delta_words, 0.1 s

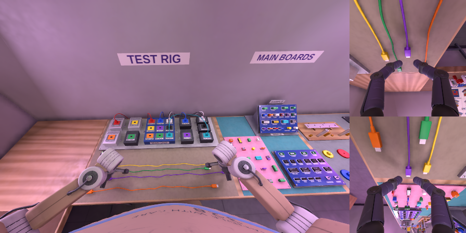R 267 640 198, 34 94 2, -4 -1 100, 23, tips 0 -20 146, 0 20 147. L -347 642 168, -47 88 -1, 4 1 -100, 24, tips 0 21 146, 0 -20 147. Base. Head 0 48. Camera 1490, 0 75 67, 100 0 0

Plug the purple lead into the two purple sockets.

R right 1 down 3 away 1 close 1t500500500i500500500 L right 1 down 2 tipaway 0t500500500i500500500 B500500500
